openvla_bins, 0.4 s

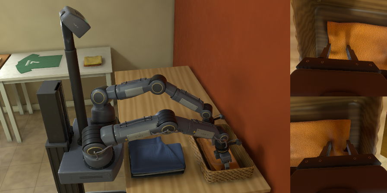R 431 371 1484, 27 81 52, 13 50 -85, 51. L 403 264 1667, 26 82 51, 13 49 -86, 50. Base. Camera 1111, -3 -86 -50

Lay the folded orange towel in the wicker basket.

128 123 124 128 128 128 117 128 121 126 128 128 128 117 128 128 128
